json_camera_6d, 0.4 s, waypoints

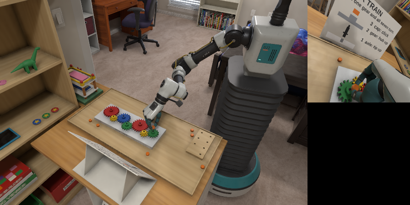R -4 121 1078, -2 76 65, -79 39 -47, 5, tips 15 31 124, 16 59 125, 7 45 63, -11 43 56, -22 42 51. Base. Camera 886, 1 -76 -65
{"arm": {"position": [-0.004, 0.121, 1.078], "rotation": [0.610, 0.520, -0.598, -0.792, 0.386, -0.472], "gripper": 0.005, "thumb": [0.015, 0.031, 0.124], "index": [0.016, 0.059, 0.125], "middle": [0.007, 0.045, 0.063], "ring": [-0.011, 0.043, 0.056], "little": [-0.022, 0.042, 0.051]}, "base": [0.000, 0.000, 0.000]}

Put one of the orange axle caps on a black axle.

{"arm": {"position": [-0.004, 0.127, 1.084], "rotation": [0.610, 0.520, -0.598, -0.792, 0.385, -0.473], "gripper": 0.000, "thumb": [0.016, 0.043, 0.121], "index": [0.018, 0.048, 0.122], "middle": [0.007, 0.045, 0.063], "ring": [-0.010, 0.043, 0.056], "little": [-0.021, 0.041, 0.053]}, "base": [0.000, 0.000, 0.000]}
